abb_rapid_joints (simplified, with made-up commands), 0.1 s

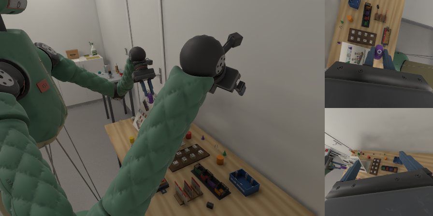R joints 37 46 -1 113 -97 84 1, 766 -385 556, 56 63 -54, 63 -74 -22, 110. L joints 41 32 -35 132 -110 99 -2, 595 47 387, 15 -52 -84, -96 -27 0, 23. Torso joints 810. Base. Camera 500 -892 756, 15 89 -44, 98 -20 -7
T_ROB_R: MoveAbsJ [36.8,46.4,-0.5,113.0,-96.8,84.2,0.9], v10, fine, tool0;
T_ROB_R: g_MoveTo 110.0;
T_ROB_L: MoveAbsJ [41.3,32.0,-34.8,132.1,-109.5,98.7,-2.2], v10, fine, tool0;
T_ROB_L: g_MoveTo 23.1;
Set_torso [810.3];
Set_base [0.0,0.0,0.0];

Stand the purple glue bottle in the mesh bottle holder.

T_ROB_R: MoveAbsJ [36.8,46.4,-0.5,113.1,-96.8,84.1,0.9], v10, fine, tool0;
T_ROB_L: MoveAbsJ [43.2,26.9,-39.8,127.4,-114.8,96.8,-1.6], v400, fine, tool0;
T_ROB_L: g_MoveTo 21.4;
Set_base [-0.1,0.0,0.0];
